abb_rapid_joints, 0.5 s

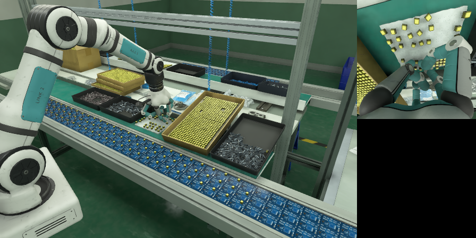R joints -17 28 96 -2 49 -23, 625 167 21, 12 1 -99, 75 65 10, 29, tips 0 28 99, 26 -9 109, 7 10 147, -16 21 108, -11 -4 147. Torso joints 471. Base. Camera 77 -656 565, 54 69 -49, 78 -62 -2
MoveAbsJ [-16.9,27.8,95.9,-1.6,49.3,-22.7], vmax, fine, tool0;
g_MoveTo 28.5;
Set_thumb [0.0,27.7,99.0];
Set_index [26.1,-8.6,109.0];
Set_middle [7.0,10.0,147.2];
Set_ring [-16.2,21.4,107.8];
Set_little [-11.0,-3.5,147.2];
Set_torso [471.1];
Set_base [0.0,0.0,0.0];

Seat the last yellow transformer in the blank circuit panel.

MoveAbsJ [-16.9,26.7,95.2,-1.6,51.1,-22.7], vmax, fine, tool0;
g_MoveTo 27.6;
Set_thumb [0.0,26.7,100.0];
Set_index [26.0,-8.7,109.2];
Set_middle [6.9,9.6,146.5];
Set_ring [-16.2,21.5,107.8];
Set_little [-10.4,-3.0,146.9];
Set_base [0.0,0.1,0.0];
